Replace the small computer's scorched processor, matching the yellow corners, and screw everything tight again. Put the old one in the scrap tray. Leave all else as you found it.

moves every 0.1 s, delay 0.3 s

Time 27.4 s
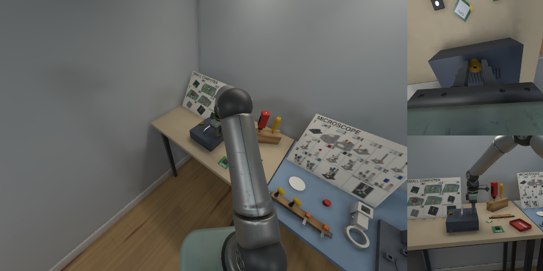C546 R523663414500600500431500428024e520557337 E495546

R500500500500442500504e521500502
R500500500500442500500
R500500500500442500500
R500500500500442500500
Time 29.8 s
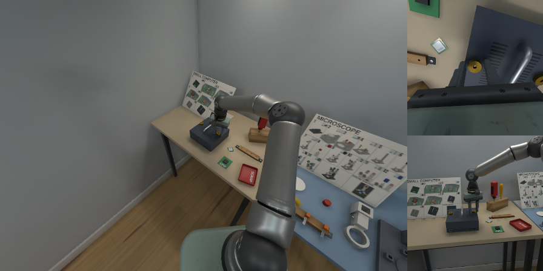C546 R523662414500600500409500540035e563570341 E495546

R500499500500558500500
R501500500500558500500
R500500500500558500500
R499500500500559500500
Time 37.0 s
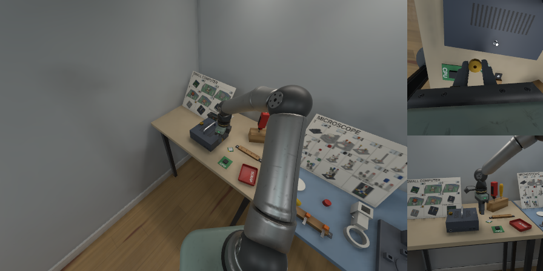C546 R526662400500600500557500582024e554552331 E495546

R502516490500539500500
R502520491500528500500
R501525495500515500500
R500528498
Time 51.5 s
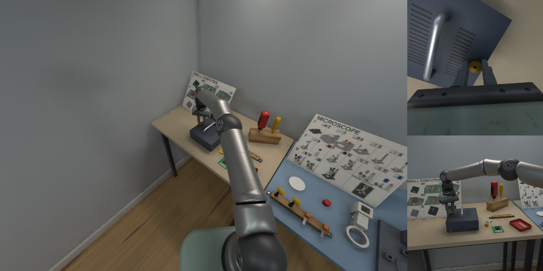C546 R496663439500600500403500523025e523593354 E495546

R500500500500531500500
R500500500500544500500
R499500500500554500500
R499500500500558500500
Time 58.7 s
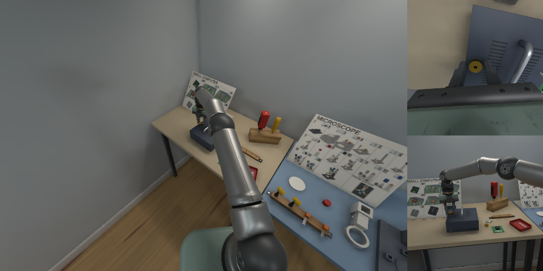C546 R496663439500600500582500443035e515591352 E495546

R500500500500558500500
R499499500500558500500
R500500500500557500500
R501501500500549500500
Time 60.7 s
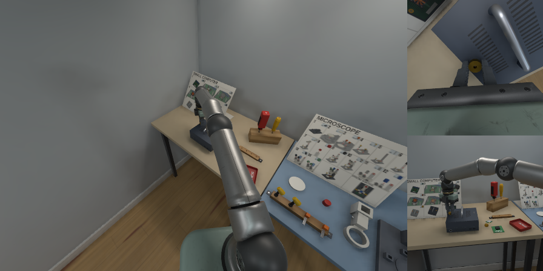C546 R496663439500600499536499407025e514591352 E495546

R500500501500441501500
R500500501500442501500
R500500501501442500500
R500500501501442500500
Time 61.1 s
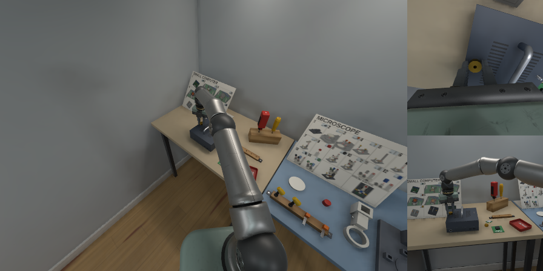C546 R496663439501600500595499469025e516591353 E495546

R500500501500442500500
R500500501500442500500
R499500500500441501500
R499500500500441501500
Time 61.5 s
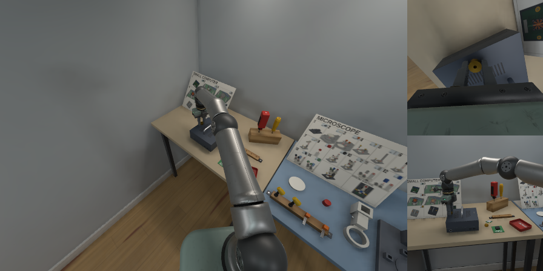C546 R496663439500600500584500555024e519590353 E495546

R499500500500442500500
R499500500500442500500
R499500500500442501500
R499500500500442501500
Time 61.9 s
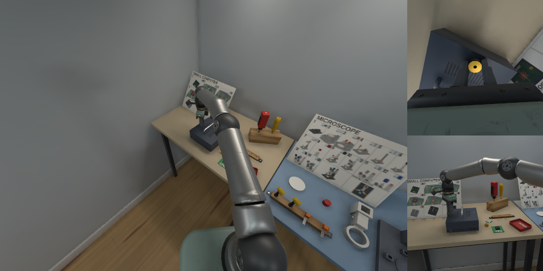C546 R496663439500600500521500598024e521591353 E495546

R499500500500443500500
R499500500500451501500
R499500500500465501511
R499500500500494500500
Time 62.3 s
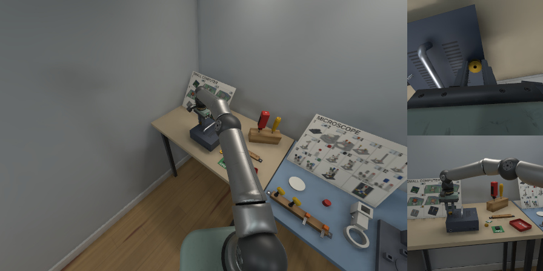C546 R496663439500600500437500578024e522592354 E495546

R500500500500523500500
R501500500500543500500
R500500500500554500500
R499500500500558500500
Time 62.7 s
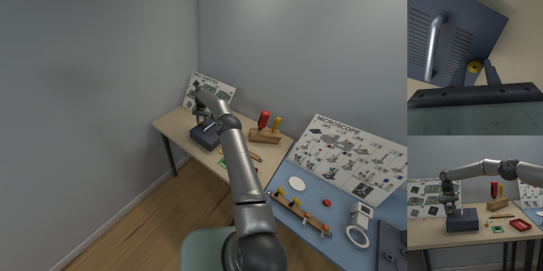C546 R496663439500600500404500527035e523593354 E495546

R500500500500558500500
R501500500500558500500
R500500500500559500500
R500500500500559500500
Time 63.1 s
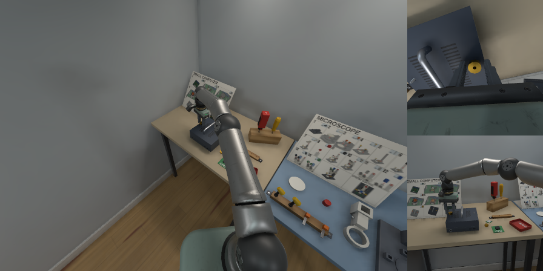C546 R496663440500600500452500588035e521592353 E495546

R500500499500558500500
R500500500500558500500
R500500500500558500500
R500500500499558500500
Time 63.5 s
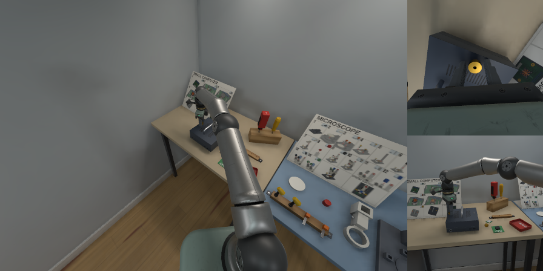C546 R496663440500600500539500592035e519591353 E495546

R500499500500558500500
R499500500500558500500
R500500499500558500500
R501501500500558500500
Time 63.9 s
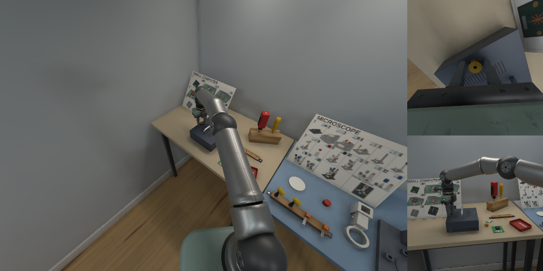C546 R496663439500600500592500539035e517591353 E495546

R500500500500558501500
R499500500500558501500e500500501
R500500500500558500500
R501500500500559500500
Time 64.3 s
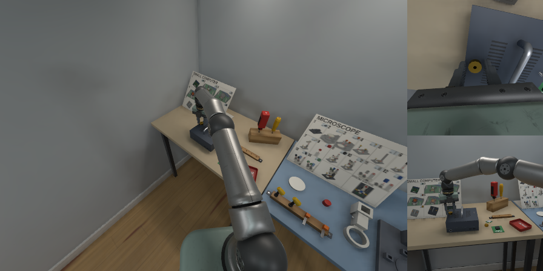C546 R497663439501600500582499443035e515590352 E495546

R499499500500558500500
R500500500500558500500
R500500500500557500500
R500500500500549500500
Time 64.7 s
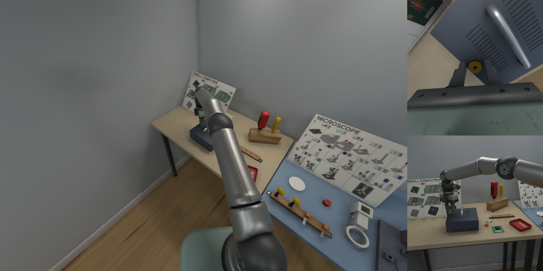C546 R496663439500600500518500402035e514590352 E495546

R500500501500534500465
R500500500500505500500
R500500500500477500500
R500500500500457500500
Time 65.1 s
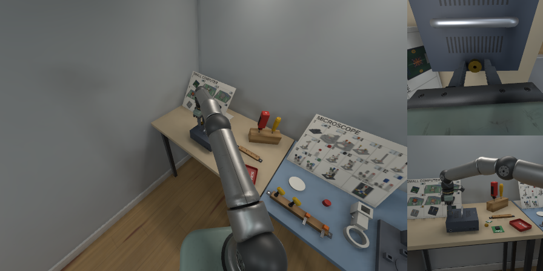C546 R496663439500600500437500423035e512590351 E495546

R500500500500446500500
R500500500500442500500
R500500500500442500500
R500500500500442500500
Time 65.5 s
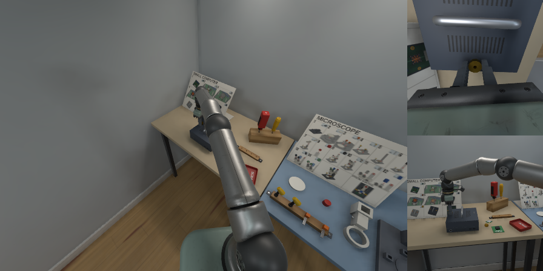C546 R496663439500600500450500413025e512590351 E495546

R500500500500442500500
R500500500500442500500
R500500500500442500500
R500500500500442500500
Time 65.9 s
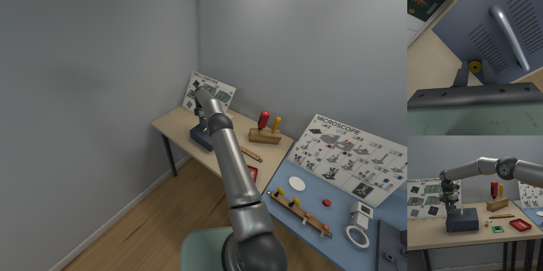C546 R496663439500600500536500407025e514590352 E495546

R500500500500441500500
R500500501500441500500
R500500501500442500500
R500500501500442501500
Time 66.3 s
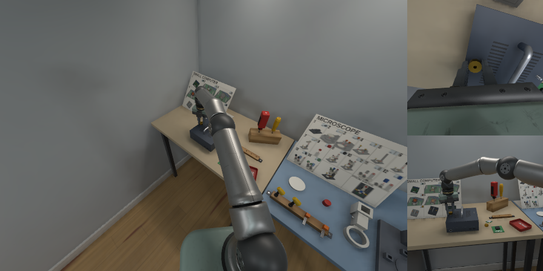C546 R496663439500600500595499469025e516590352 E495546

R500500500500442501500
R500500500501442500500
R499500500500442500500
R499500500500441500500
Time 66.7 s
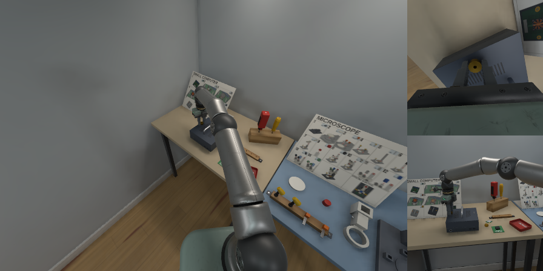C546 R496663439500600500584500555025e518591353 E495546

R499500500500441501500
R499500500500442501500
R499500500500442500500
R500499500500442500500
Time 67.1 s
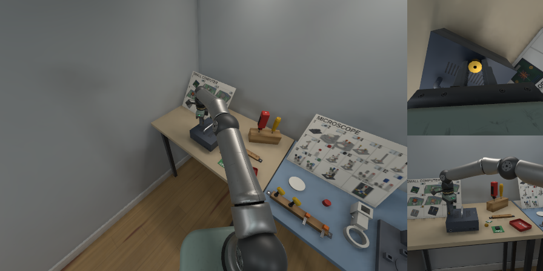C546 R496663439501600500510500600025e520591353 E495546

R500498500500443501500
R500497500500451501500
R500498500500463500500
R499499500501480500500
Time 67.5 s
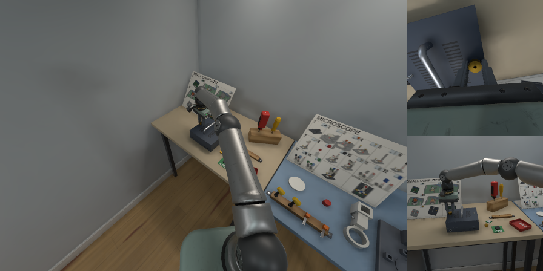C546 R496662439500600500429500570025e522592354 E495546

R500500500501493500500
R500499500500499500500
hold
hold
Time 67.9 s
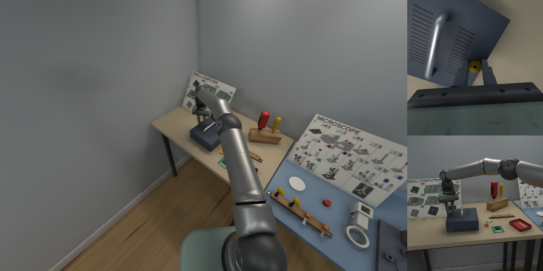C546 R496662439500600500403500523025e523592354 E495546

R500494500
R500487500
R500479499
R499474498
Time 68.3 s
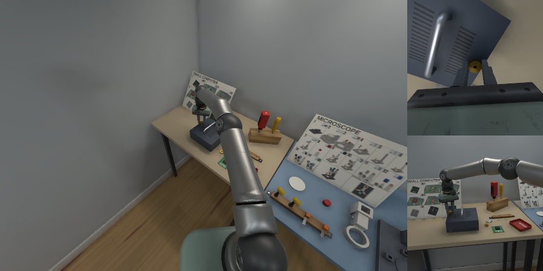C546 R496662440500600500402500521025e523592354 E495546

R498478495500502500500
R496487492500507500500e506484496
R496496491499519500500
R496501489499532500500
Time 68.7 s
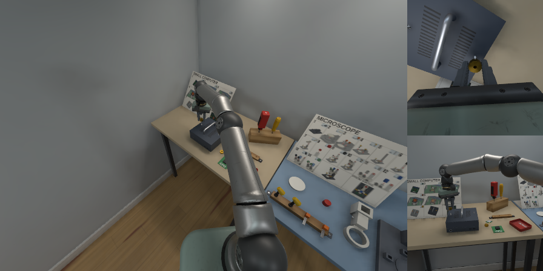C546 R496655439500600500402500521025e523588353 E495546

R492506484500541500500
R491509479500547500500
R489510477500549500500
R489510476500549500500
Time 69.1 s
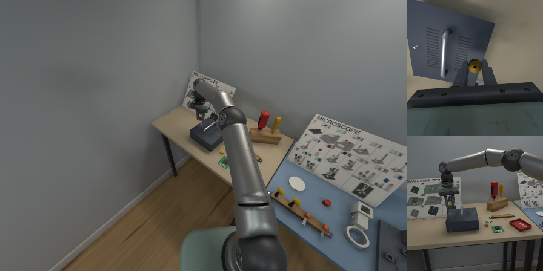C546 R494650435500600500412500548025e525581350 E495546

R490510476499549500500
R490511476499550500500
R489511477500550500500
R489510477500549500500
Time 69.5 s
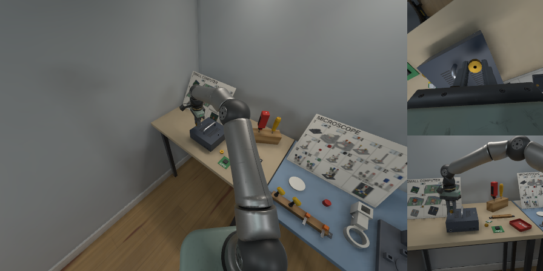C546 R490655425500600501467499594025e524570345 E495546

R490510477499549500500
R490511478499549500500
R491510482500548500500
R494511487500543499500
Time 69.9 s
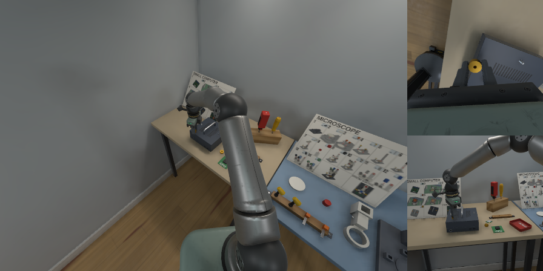C546 R485659415500600501541499591025e518562340 E495546

R495521489499526500500
R495531490
R498534493500501500500
R499531498
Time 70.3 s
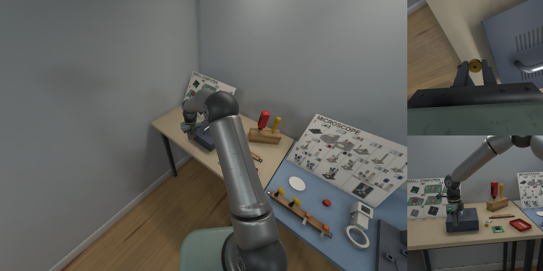C546 R481664407500600500591500542025e510558336 E495546

R499523500
R500514500
hold
R500501500
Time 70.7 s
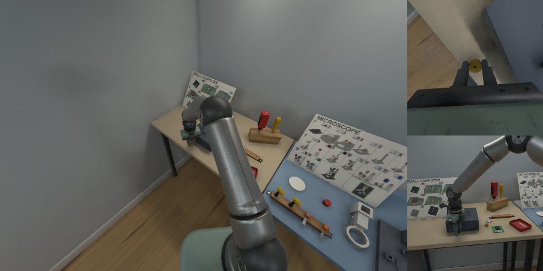C546 R480678404500600500594500535025e507564338 E495546

R500500500
hold
R500500500500500500512
hold
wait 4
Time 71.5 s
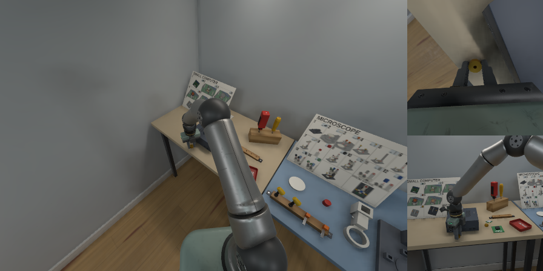C546 R480682404500600500594500535025e507566340 E495546

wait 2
R500488500
R500474500
R500460500
R501453500
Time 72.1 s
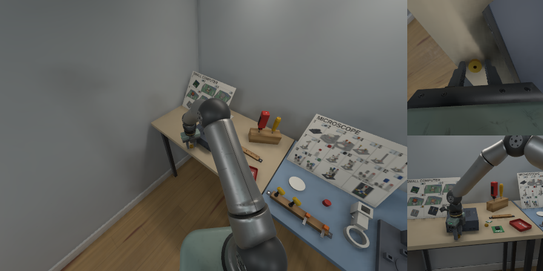C546 R480682404500600500594500535037e507566340 E495546

R505454503
R510460508500503500503
R519470515500518500500
R527480521499535500500
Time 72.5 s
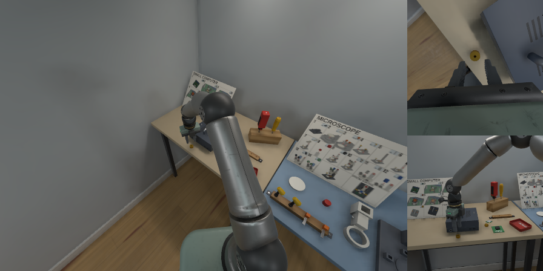C546 R480669404500600500594500535037e509557334 E495546

R534488526499544500500
R540493530500545500500
R541496531500543500500
R537496528500539500500
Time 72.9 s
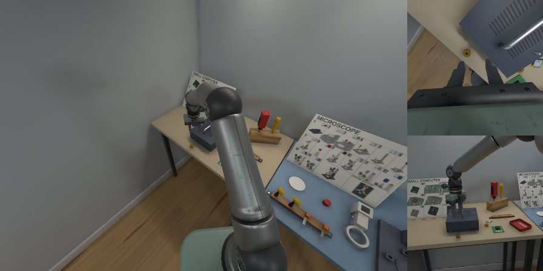C546 R488652410500600500600500508040e512554333 E495546

R527497521500530500500
R517498513500519500500
R509500507500509500500
hold
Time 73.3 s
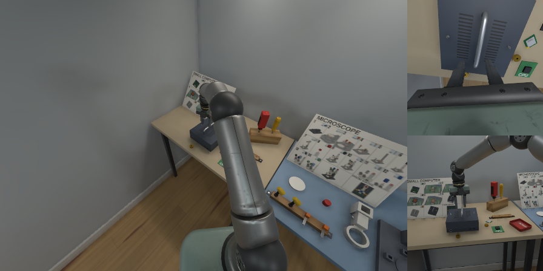C546 R503650422500600499587500451040e515560338 E495546

hold
hold
R499505502509500503500
R499510503517501507500
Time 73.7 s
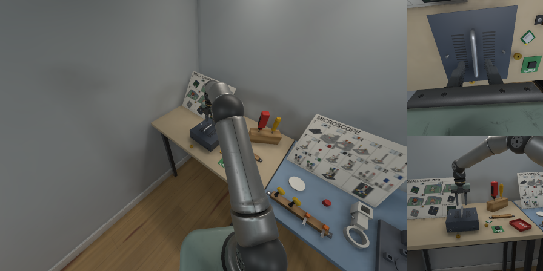C546 R510649427500600499573500431040e517564341 E495546

R500517501516501506500
R500525502510500503500
R499524501504500502500
R500516500501500501500
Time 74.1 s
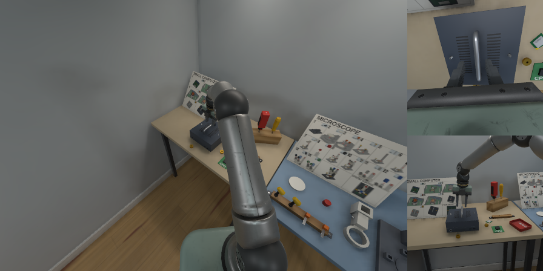C546 R510652428494599515572515432040e518558337 E495546

R501508500
hold
hold
hold
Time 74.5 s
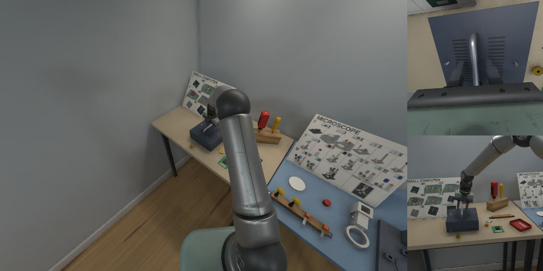C546 R509661428491597521571521433040e519558337 E495546

R499500500500500500460
hold
hold
R500500500
hold
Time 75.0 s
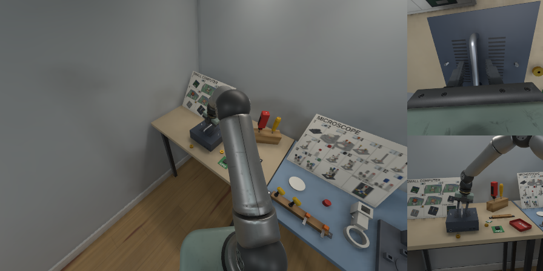C546 R509661428491597521571521433035e519558338 E495546

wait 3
R500496500
R500492500
R500487500
R500484500
R500475500
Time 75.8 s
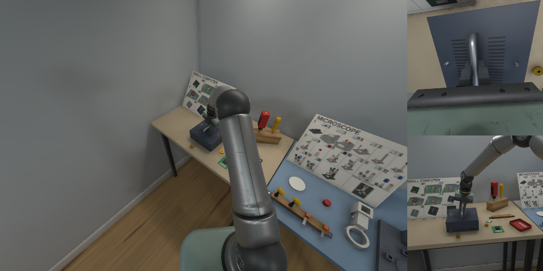C546 R509661428491597521571521433011e519558337 E495546

R500466500
R498461501
R495463502
R487471504
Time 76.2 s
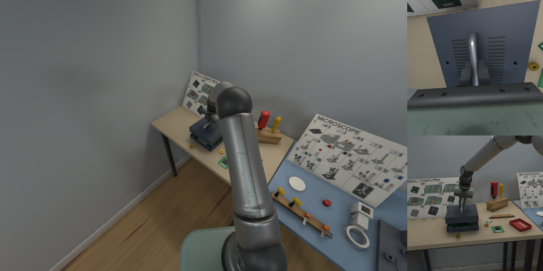C546 R509652428491597521572521433011e519555335 E495546

R478483505
R467495509
R460503512
R454508512
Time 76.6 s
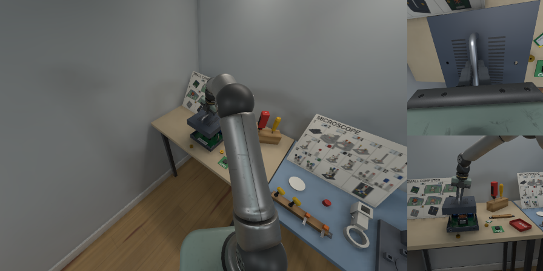C546 R505638429491597521571521433011e518551332 E495546

R451509513
R451508513
R452508513
R452509513501499500500
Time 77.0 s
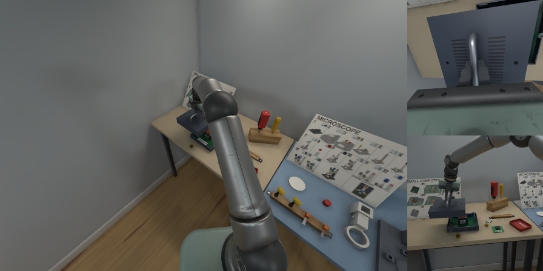C546 R487640434492598521571520433011e510558335 E495546

R454510513
R464515510
R474521507
R485530505
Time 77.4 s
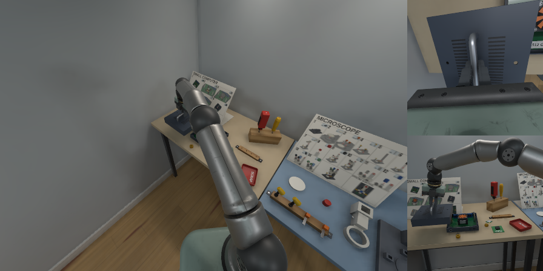C546 R466644440492597521572520433011e500574341 E495546

R493538503
R498537501
R499530499
R500521499
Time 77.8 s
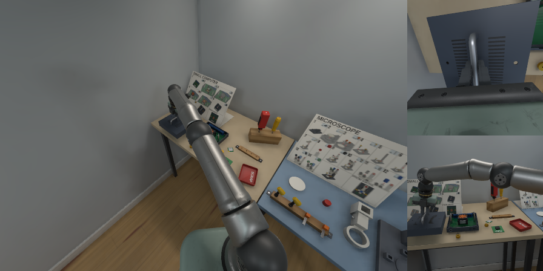C546 R456656443492597521572520434011e495594346 E495546

R500511500
R501504500
hold
R500499500
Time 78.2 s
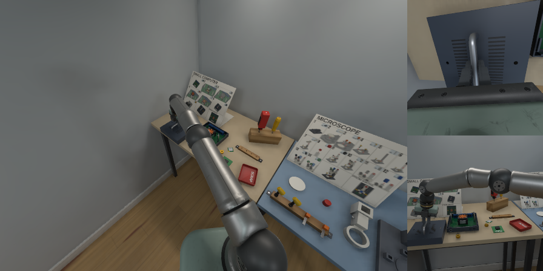C546 R455669443492597521572521434011e494600347 E495546

hold
hold
R500500500500500500529
hold
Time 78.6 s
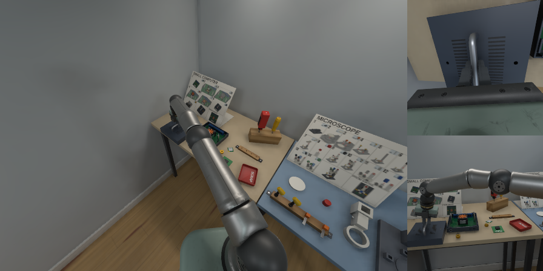C546 R455670443492597521572521434011e494601347 E495546

hold
hold
hold
hold
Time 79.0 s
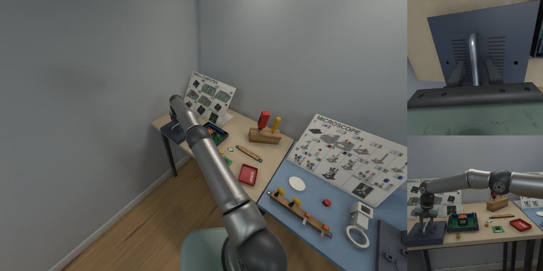C546 R455670443491597521572521434040e494601347 E495546

R501488500
R502474499
R509466498
R519466496500499500526
R532470494500496498500
R542477491501494495500
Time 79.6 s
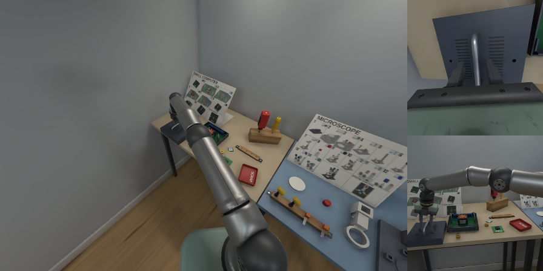C546 R456664443491597522572521434040e494598347 E495546

R550484490502493495500
R553486490502493496500
R554487490501494496500
R553488490501494495500
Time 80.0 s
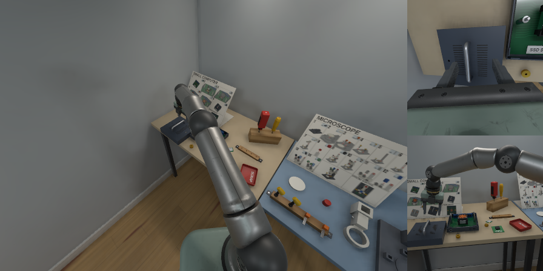C546 R469651440494597522576519438066e499577343 E495546

R553487489502493495500
R553487489502493496500
R553487490501494496500
R553488490502494496500
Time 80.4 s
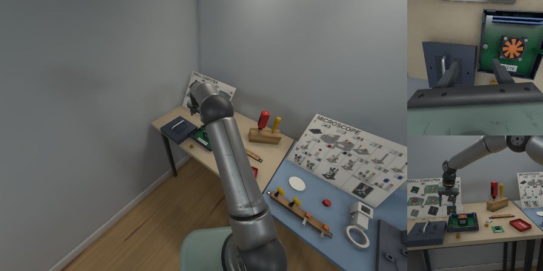C546 R492646436497597524583516447066e509560337 E495546

R552487490502493496500
R552487490502493496500
R553488490502494496500
R554487490503494496500
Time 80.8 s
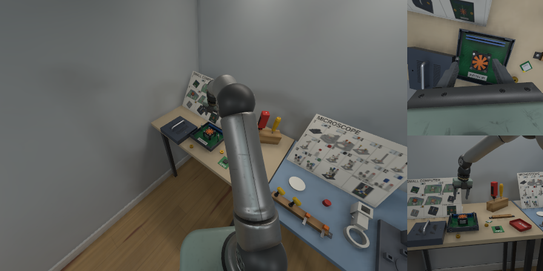C546 R516640431501596528589512456066e520550331 E495546

R553487490503494496500
R552487490502494496500
R552487490503493497500
R553487490503493497500
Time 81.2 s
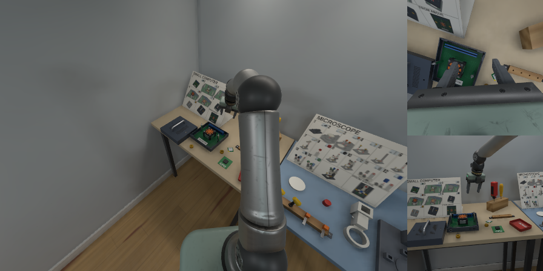C546 R539634426503595532594508466066e531542325 E495546

R553487490503494497500
R552487491503494497500
R550488491503494497500
R546489491503494497500
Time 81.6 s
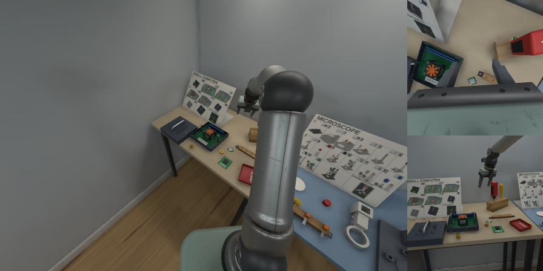C546 R562628422505593536597504476066e542538319 E495546

R533492494502496498500
R522494496502498499500
R510498498
R503499499500499500500
